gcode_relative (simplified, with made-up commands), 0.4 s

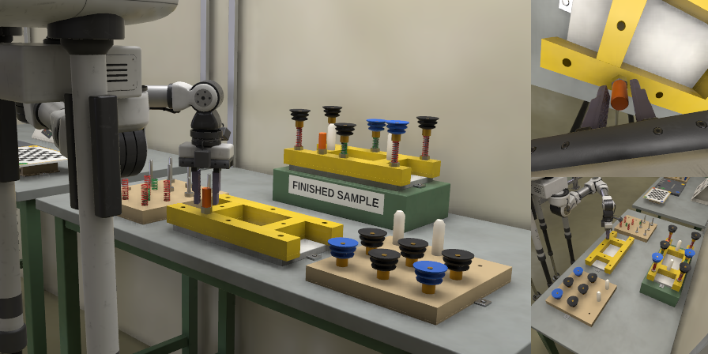R 542 90 57, 1 0 -100, 57 -82 0, 30. Base. Camera -397 -976 407, 71 67 -21, 69 -72 2

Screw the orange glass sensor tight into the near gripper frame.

G91 G1 X0.0 Y0.0 Z0.0 A-0.3 B0.4 C46.2 S30.0
